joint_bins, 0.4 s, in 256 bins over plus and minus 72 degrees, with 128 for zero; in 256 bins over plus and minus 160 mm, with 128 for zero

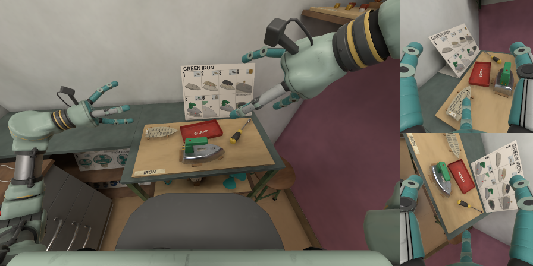R joints 100 44 -43 138 -124 122 -89, 382 -130 392, 55 41 -73, 74 -65 18, 142, tips 0 -82 147, 71 41 147, -71 41 147. L joints 17 45 13 113 -93 74 -125, 496 271 273, 55 -83 -7, -75 -53 40, 142, tips 0 82 147, 71 -41 147, -71 -41 147. Torso joints 387. Base. Camera 103 0 560, 67 0 -74, 0 -100 0

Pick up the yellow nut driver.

128 128 128 128 128 128 128 255 128 128 128 128 128 128 128 128 128 128 128 128 128 128 128 128 255 128 128 128 128 128 128 128 128 128 128 136 116 130
